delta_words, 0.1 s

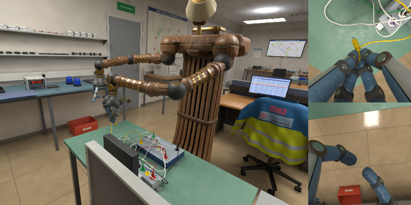R -446 412 1350, 1 100 0, -99 1 11, 22, tips 0 -21 163, 144 0 159, 0 21 163, -144 0 159. L -263 460 1006, -3 100 -1, 72 1 -69, 5, tips 0 14 183, 10 -3 184, -3 -11 184, -1 2 180. Base. Camera 661, 2 30 95, 100 -5 0

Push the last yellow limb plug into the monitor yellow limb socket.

R right 0i503500498m500500500r497500498 L left 8 down 35 away 21 cw 5 tipright 1 close 5t500465477i451503465m503549465r538498471 B500500500
